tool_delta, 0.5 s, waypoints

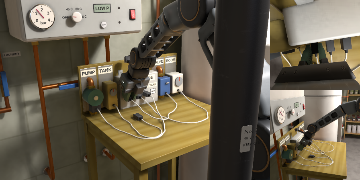R -31 318 965, -28 84 46, 85 -1 53, 20. Camera 383, -1 30 96, 100 3 0

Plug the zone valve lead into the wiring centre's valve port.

R499499501500500500511
